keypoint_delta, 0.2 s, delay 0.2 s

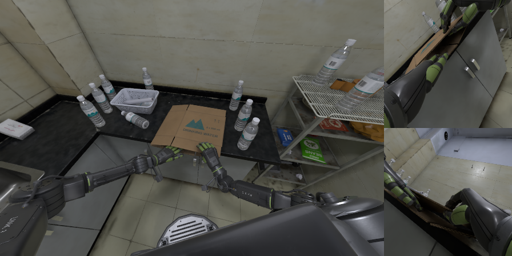R 40 612 389, -45 38 81, -18 -93 33, 0, tips 16 45 122, 21 59 124, 5 59 124, -13 57 121, -28 58 109. L -111 698 359, 21 95 22, -66 31 -68, 30, tips 56 -104 75, 27 -143 97, 4 -154 101, -18 -146 97, -40 -121 88. Base. Head -13 49. Camera 1433, 0 75 66, 100 0 0

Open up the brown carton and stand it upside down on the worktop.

R493475503498502497498502498t506535477i499479491m500489495r500495498l500500500 L501506500504497504484508484t500500500i499500501m499512512r501504504l500498497 B500500500
